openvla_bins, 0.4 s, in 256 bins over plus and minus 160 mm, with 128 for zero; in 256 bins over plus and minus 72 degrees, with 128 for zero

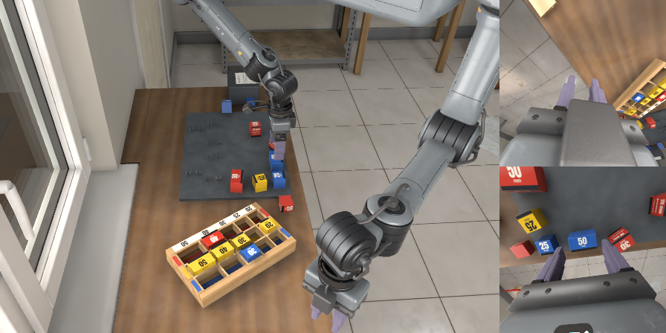R 80 -57 1363, -1 75 66, -11 -66 74, 69. L 139 266 821, -1 75 66, -78 -42 46, 30. Base. Camera 946, 1 -75 -66

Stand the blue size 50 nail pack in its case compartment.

128 131 130 128 129 129 188 128 128 128 128 128 128 82 128 128 128
